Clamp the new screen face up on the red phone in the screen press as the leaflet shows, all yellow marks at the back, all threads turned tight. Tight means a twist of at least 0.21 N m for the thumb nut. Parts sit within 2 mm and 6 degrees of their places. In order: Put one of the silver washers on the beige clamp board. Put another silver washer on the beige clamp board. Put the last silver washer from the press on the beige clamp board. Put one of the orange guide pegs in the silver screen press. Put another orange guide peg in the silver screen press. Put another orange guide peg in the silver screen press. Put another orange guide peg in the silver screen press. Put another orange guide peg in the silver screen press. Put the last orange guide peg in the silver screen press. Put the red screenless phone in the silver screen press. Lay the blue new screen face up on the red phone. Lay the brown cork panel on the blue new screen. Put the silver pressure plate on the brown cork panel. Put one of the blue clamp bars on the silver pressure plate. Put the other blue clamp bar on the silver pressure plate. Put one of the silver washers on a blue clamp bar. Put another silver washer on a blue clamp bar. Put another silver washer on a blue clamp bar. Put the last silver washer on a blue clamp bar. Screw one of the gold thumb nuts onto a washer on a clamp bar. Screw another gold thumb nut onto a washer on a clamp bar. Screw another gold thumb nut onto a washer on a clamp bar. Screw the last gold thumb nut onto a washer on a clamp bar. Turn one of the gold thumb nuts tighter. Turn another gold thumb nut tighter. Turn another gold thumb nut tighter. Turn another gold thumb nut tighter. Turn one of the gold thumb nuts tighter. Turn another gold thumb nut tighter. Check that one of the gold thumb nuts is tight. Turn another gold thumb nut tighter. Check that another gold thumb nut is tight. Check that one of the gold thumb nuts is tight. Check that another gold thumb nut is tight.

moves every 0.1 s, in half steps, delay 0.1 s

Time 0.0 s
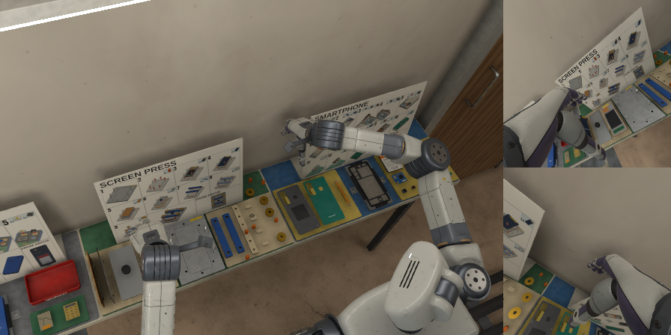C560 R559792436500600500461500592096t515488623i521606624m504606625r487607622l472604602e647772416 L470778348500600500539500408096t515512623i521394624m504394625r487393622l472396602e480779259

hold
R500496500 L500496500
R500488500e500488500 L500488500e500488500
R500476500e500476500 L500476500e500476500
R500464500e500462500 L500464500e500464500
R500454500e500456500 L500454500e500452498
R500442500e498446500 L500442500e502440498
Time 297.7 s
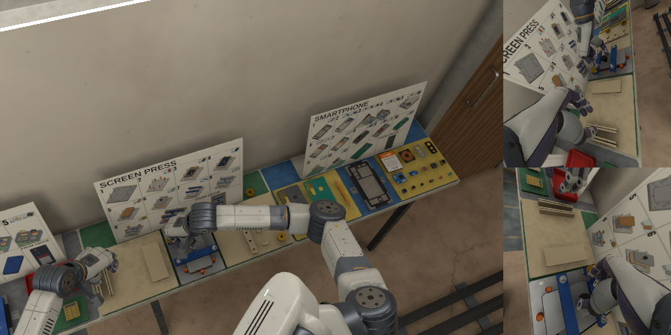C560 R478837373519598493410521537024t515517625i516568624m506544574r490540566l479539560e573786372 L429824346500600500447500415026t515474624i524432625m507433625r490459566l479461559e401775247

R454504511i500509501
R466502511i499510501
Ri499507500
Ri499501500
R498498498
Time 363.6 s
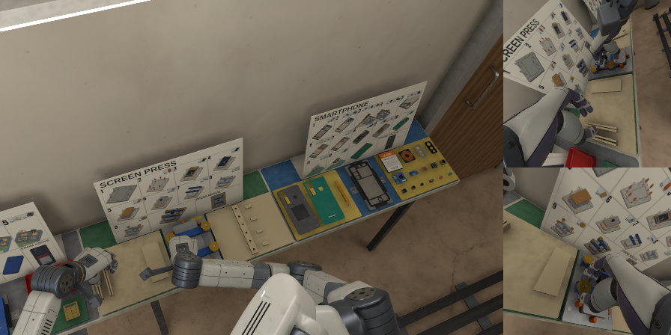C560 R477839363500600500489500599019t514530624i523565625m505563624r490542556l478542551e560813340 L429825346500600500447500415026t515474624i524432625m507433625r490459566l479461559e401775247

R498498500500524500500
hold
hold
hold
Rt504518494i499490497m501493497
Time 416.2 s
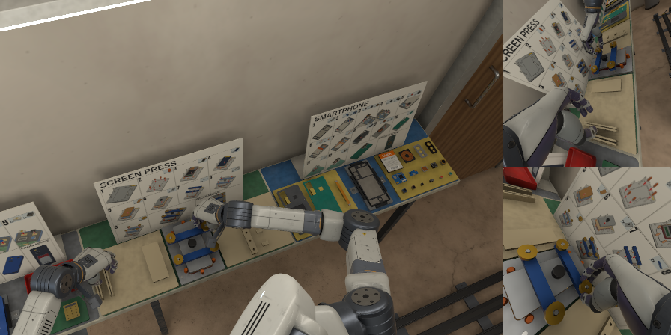C560 R496839391500600500426500567019t510530624i524564625m506564624r490541557l478541551e598791368 L429825346500600500447500415026t515474624i524432625m507433625r490459566l479461559e401776246

R498498500500538500500i497484494m499487494r500502499
R498498498500526498500t515531487m499487495
R497498495500522500500
R495500495500520500500t515530487i496483494m501493497
R495500495500520500500
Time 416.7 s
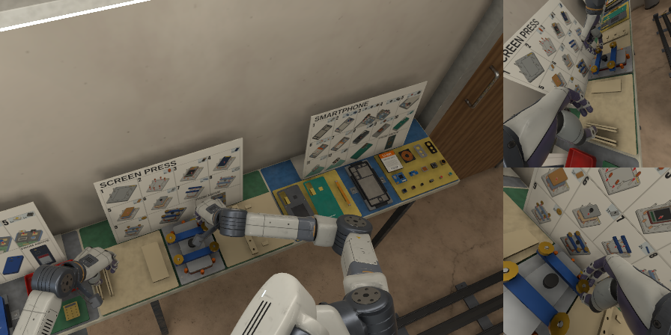C560 R496839391500600500444499583017t510531624i525565625m505560623r490543556l478542551e594794366 L429825346500600500447500415026t515474624i524432625m507433625r490459566l479461559e401776247

R495500495498526498500t517529488m501494498
R495500495498540498500t517528488
R495500495498546500500t518528489
R489498492500536500500t518527489m499496499
R487498492500526500500t517525490m499498499
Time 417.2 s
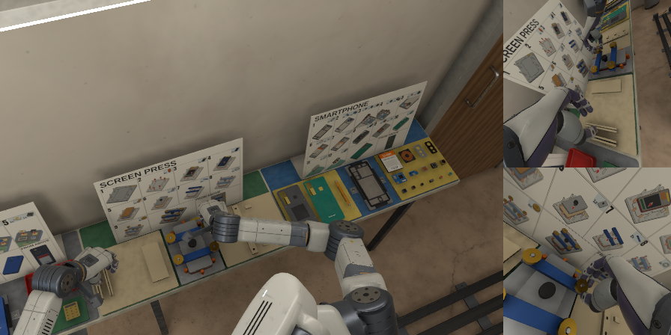C560 R498839392500600500470500595014t511533623i525565625m506558623r490543556l478542551e588798363 L429824346500600500447500415026t515474624i524432625m507433625r490459566l479461559e401776247

R485498492500520500500t517524490m500499499
R485498494498518500500t517522491i496483494m500501500
R485498494498518500500
R485498494498526500500t517521492i497484494e466504497
R485498494500538502500t508523492i499485496m500494498
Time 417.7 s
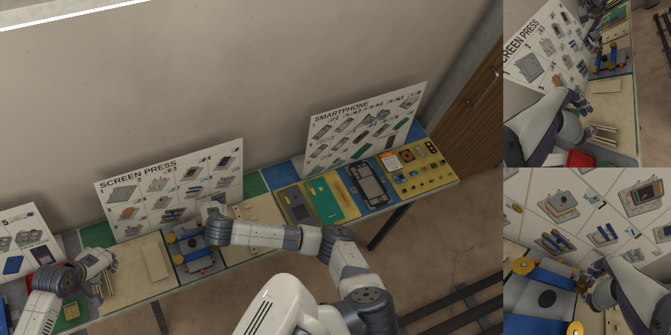C560 R498839392501600500486500599013t508533623i523565625m505558623r490543556l478542551e583800362 L429824346500600500447500415026t515474624i524432625m507433625r490459566l479461559e401776247

R485498494500538500500
hold
Rt512518495
Rt513514497i497488497m500497499
Rt513511498i497489497m500498500
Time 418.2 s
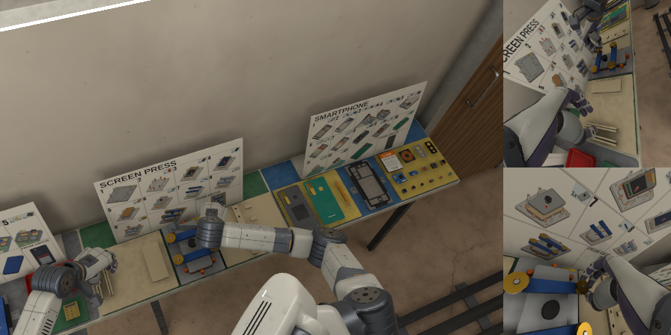C560 R497839392501600501504499600007t503538622i525563626m505557623r490543556l478542551e578801360 L429824346500600500447500415026t515474624i524432625m507433625r490459566l479461559e401776246

R498500500500500500500t513508499i497491497m501499500
hold
hold
Rt511511498i498490498m500498500
hold
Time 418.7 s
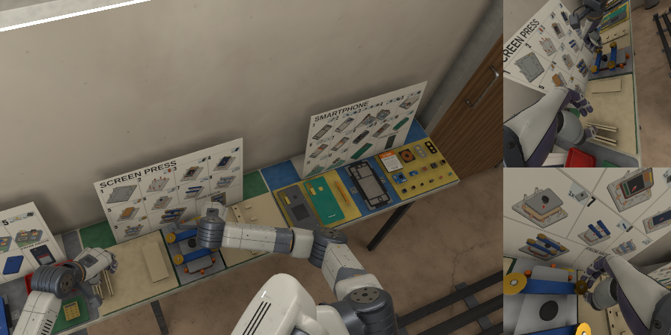C560 R498839392500600502505498600008t505536623i524562626m506556623r490543556l478542551e579801360 L429824346500600500447500415026t515474624i524432625m507433625r490459566l479461559e401776246

hold
Rt510512497i499489497m500499500
hold
R489502494t510508498i499493497m500502500r500499501l500500501
R483500491496496499500t509496501i499502499m500511502r500498504l501497503
Rt508487501i500509499m500517502r500499506l501498505
Rt508486501i500510499m500515501r500498508l501498507
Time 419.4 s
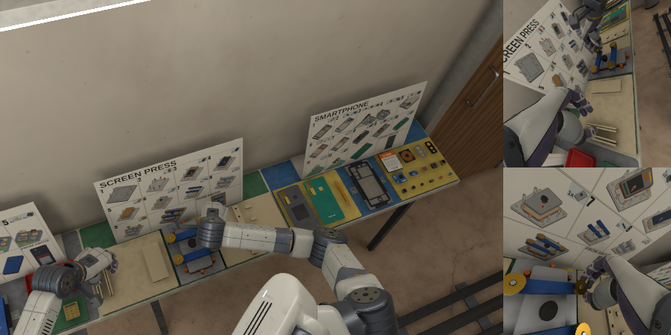C560 R498839392501600501504499600014t505534623i524564626m506561624r490541559l479540553e578801360 L429824346500600500447500415026t515474624i524432625m507433625r490459566l479461559e401776247

Rt511487501i500509499
Rt506493500i500504500m500503500l500500503
R500502498t502499500r500500502
Rr500500501l500500501
Rt498502500i500499500
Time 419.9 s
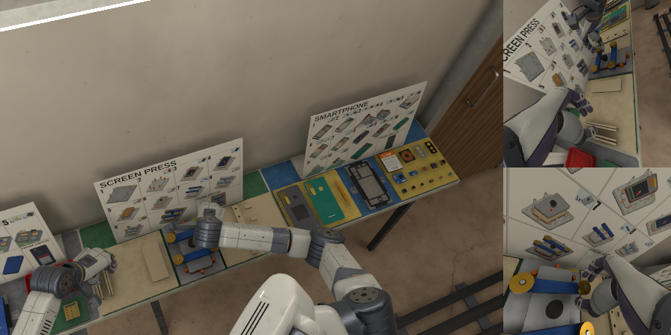C560 R496839391501600500503500600039t516519624i524574625m506572625r490540566l479539559e578801360 L429825346500600500447500415026t515474624i524432625m507433625r490459566l479461559e401776246

hold
hold
R500498500
R500490500
R500480498
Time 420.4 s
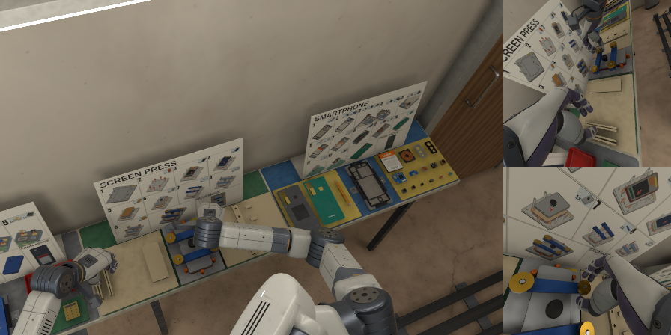C560 R496839391501600500503500600037t515520624i524573625m506573625r490540566l479539560e577801360 L429825346500600500447500415026t515474624i524432625m507433625r490459566l479461559e401776246

R495482491500484500500
R488490484500464500500
R482496475500442500500
R480496471500430500500e542480519
R477496468500424502500e543474521
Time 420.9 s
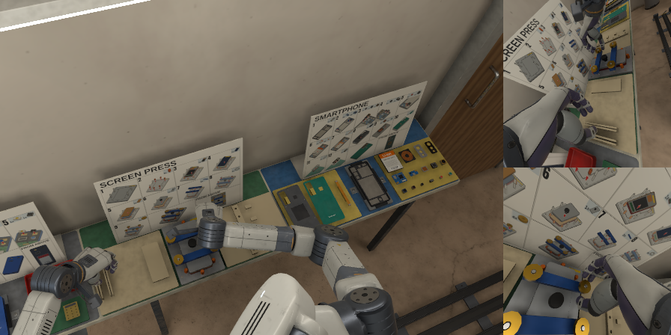C560 R493836387501600500477500597037t515520624i524573625m506573625r490540566l479539560e583799363 L429825346500600500447500415026t515474624i524432625m507433625r490459566l479461559e401776246

R477496466498422502500
R475496464498422502500
R477496466500422500500
R475498466500422500500
R475498466498422502500
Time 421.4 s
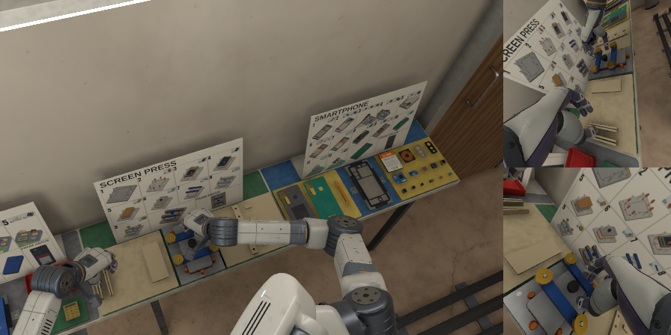C560 R488835379501600501423500564037t515520624i524573625m506573625r490540566l479539560e590792368 L429825346500600500447500415026t515474624i524432625m507433625r490459566l479461559e401776246

R477498466498424502500
R477496468498424502500e493458529
R477496468500422500500
R475496468500422500500
R475498466498422500500
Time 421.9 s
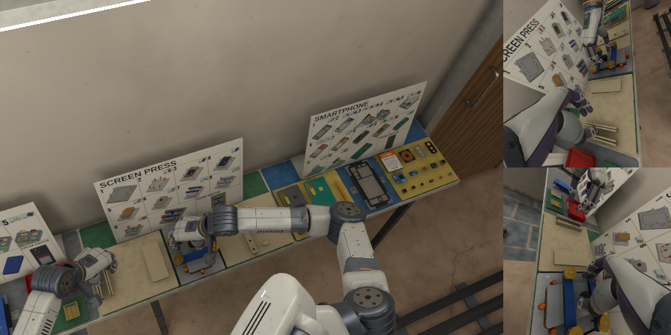C560 R482834371501600501400501505037t515520624i524573625m506573625r490540566l479539560e587784374 L429825346500600500447500415026t515474624i524432625m507433625r490459566l479461559e401776246

R475498466498422502500
R482506475498438502500
R485514479498454502500
R492522489500474500500
R497522493
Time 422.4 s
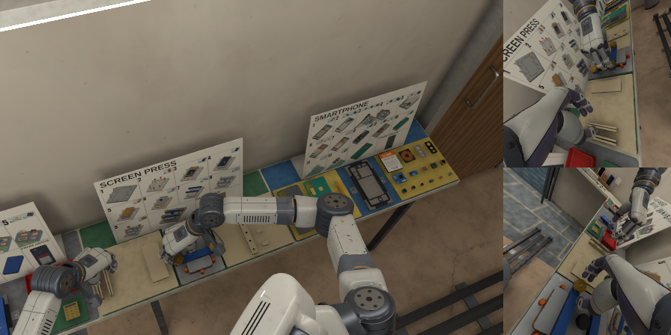C560 R477836364500600500411500455037t515520624i524573625m506573625r490540566l479539560e578782375 L429825346500600500447500415026t515474624i524432625m507433625r490459566l479461559e401776247

R500518498
R500512500
hold
R500502500
hold
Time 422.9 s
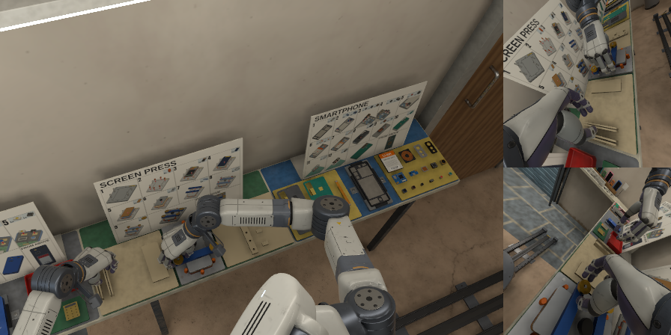C560 R477839364500600500412500453037t515520624i524573625m506573625r490540566l479539560e578783374 L429825346500600500447500415026t515474624i524432625m507433625r490459566l479461559e401776246

hold
Rt500508500i500491500m500491500
Rt500511500i500489500m500489500
Rt500511500i500489500m500490500
Rt500501500i499499500m500499500
Rt502515495i498493497m499493496r500500498l500501498
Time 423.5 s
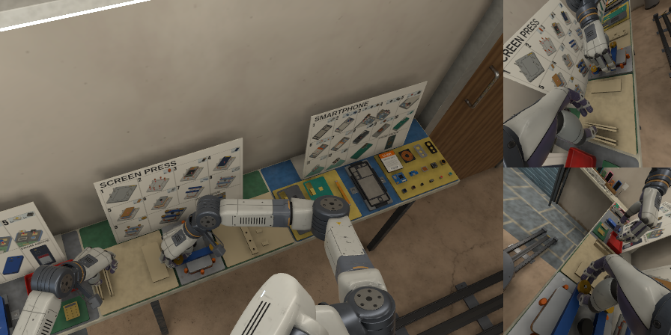C560 R477839363500600500412500453023t515527625i524565626m506565626r490540566l479539560e578783374 L429825346500600500447500415026t515474624i524432625m507433625r490459566l479461559e401776246

Rt504529488i497486494m499487493r500500497l501500497
R502502502500512500500t504534485i497482493m499483492r500500497l501500497
R502500500500540500500m500484493r500500497l501501497
R500500500500566500500t505533485i497480493m500482492r500500497l501500497
R500500500500576500500r500500497l500500498
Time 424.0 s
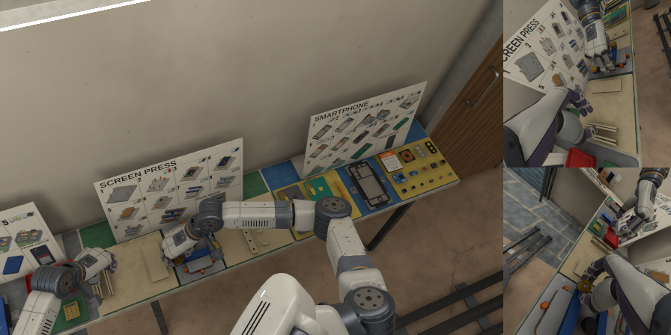C560 R477839363501600500404501473020t510530623i523564625m507565625r490540562l479540555e581784374 L429825346500600500447500415026t515474624i524432625m507433625r490459566l479461559e401776246

R500500502500574500500t510533486r500500497l500500498
R500500502500570500500
R501500504500562500500t516533485i498484494m497480491r500501497l500501498
R501500504502546500500t518533486
R501500504502532498500t519532487i497486495m498481492
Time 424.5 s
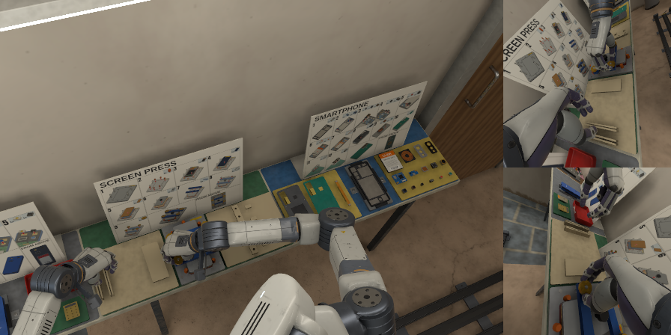C560 R477839363500600500403500525018t506531623i525562625m505564625r490541557l479540552e583792369 L429825346500600500447500415026t515474624i524432625m507433625r490459566l479461559e401776246

R502498500500524500500t518531487i496485495r499501499l500501499
R500498498500522500500t517529488i495483494m501487495
R500500498500522500500t517528488m501488494r500501499l500501499
R498500498500522498500t517527489i495483494m501488495r500502499
R498500498500524498500t518527489
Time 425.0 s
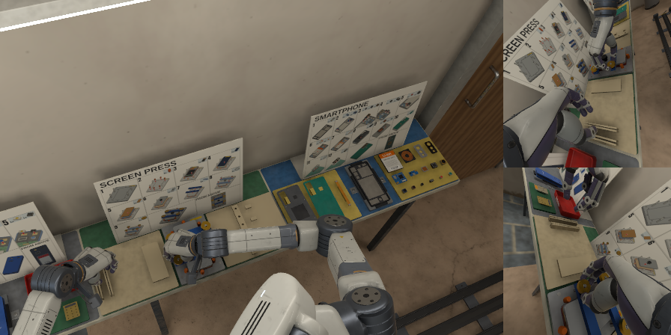C560 R477839364500600500409500542018t509531623i525565626m506562625r490542556l478542551e582795366 L429825346500600500447500415026t515474624i524432625m507433625r490459566l479461559e401776246

R500500498500494500500i496483494
Ri497481493m499492496
hold
Rt512526489m499495498
hold
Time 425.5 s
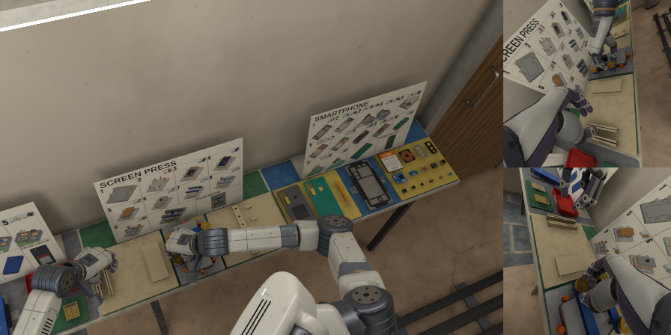C560 R478839365500600501408500540016t514531623i523566626m505557623r490543556l478542551e583795366 L429825346500600500447500415026t515474624i524432625m507433625r490459566l479461559e401776247

R498498498500500500500
hold
hold
Rt510527489i498479492m501500500
R498500500500500500500
hold
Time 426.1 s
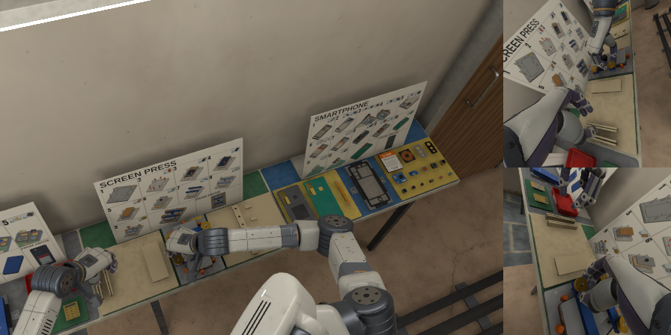C560 R478839366500600501408500540014t516531623i523566626m506555622r490543556l478542551e583795366 L429825346500600500447500415026t515474624i524432625m507433625r490459566l479461559e401776246

R498500498
Rt509524490i497480493m500496497
hold
R500500500
Rm500500501
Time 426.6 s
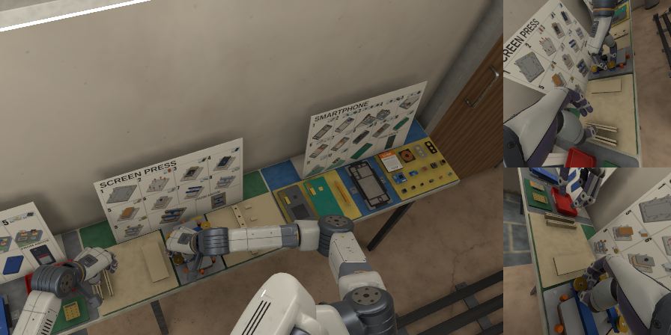C560 R478839366500600501408500540011t516532623i523566626m506551619r490543556l478542551e583795366 L429825346500600500447500415026t515474624i524432625m507433625r490459566l479461559e401776246

hold
Rt507523491m499500500
Rt507521492i498481493
R497500493t503511497i499491498m500499500
R494498485498498500500t500499500i499500500m501501501
R493498483t500498500i499502500m501503501
Rt502496500i500504500m501505501
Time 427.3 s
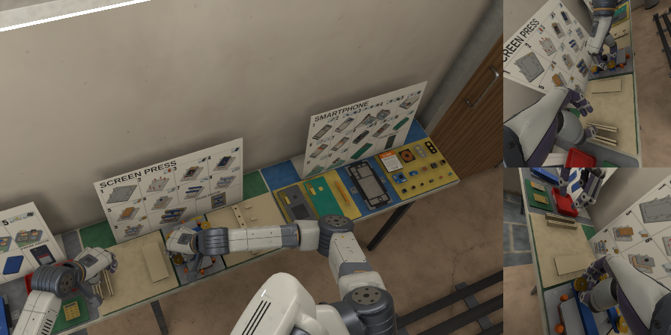C560 R478839366500600501408500540015t514530623i523568626m506552620r490543556l478542551e583795366 L429825346500600500447500415026t515474624i524432625m507433625r490459566l479461559e401776247

Rt502491500i500509499m501517502r500499502l500499502
Rt501490500m501522504r500499504l500499503
Rt500493501i500502500m500525505r500497505l501497504
Rt499498501m500513503r500499506l501499505
Ri501497500m500501501r500500504
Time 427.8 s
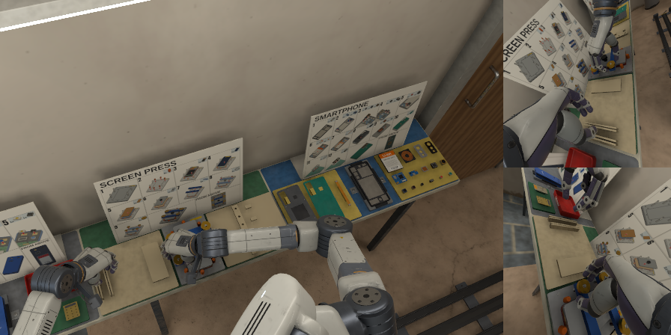C560 R477839364500600500408500539041t516520624i523575626m506577625r490540562l479539555e582795366 L429825346500600500447500415026t515474624i524432625m507433625r490459566l479461559e401776246

Rm500496501r500501503l500500503
R502500500i500499500r500500502
R500498498m500498500l500500502
R498492498r500499501
R500482500r500499501
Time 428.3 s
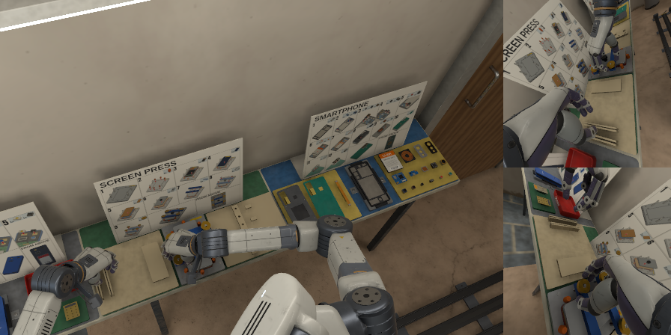C560 R477838364500600500408500539037t515521624i524573626m506573625r490541565l478539559e582795366 L429825346500600500447500415026t515474624i524432625m507433625r490459566l479461559e401776246

R496482510500486500500
R492488523500466500500
R486498538500444500500
R480500547500430500500
R479498553500424500500
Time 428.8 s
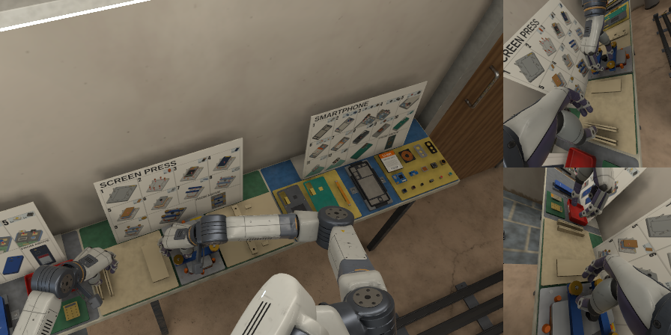C560 R475836369501600500400501508037t515521624i524573626m507573625r490540566l478539560e581787372 L429825346500600500447500415026t515474624i524432625m507433625r490459566l479461559e401776246

R477496555498420502500
R480496549498426502500
R481500542500436502500
R488506524500458502500
R494514513500478502500
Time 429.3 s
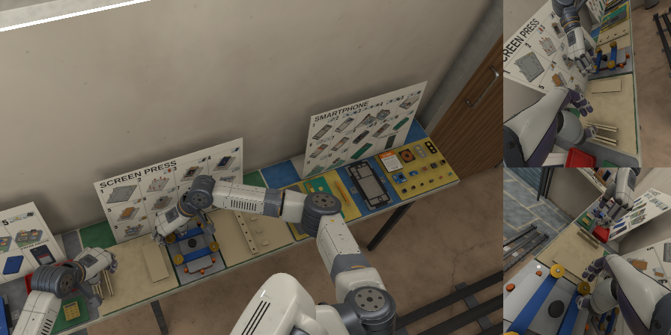C560 R470836380500600500411500455037t515521624i524573626m507573625r490540566l478539560e569780375 L429825346500600500447500415026t515474624i524432625m507433625r490459566l479461559e401776246

R499518504
R502516500
R500508500
hold
hold
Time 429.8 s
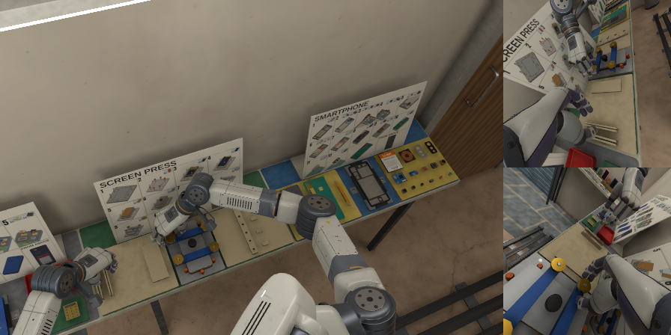C560 R470839381500600500412499452037t515521624i524573626m507573625r490540566l478539560e568781374 L429825346500600500447500415026t515474624i524432625m507433625r490459566l479461559e401776246

hold
R500500498500502500500
R501500496500504498500
R501500496
hold
hold
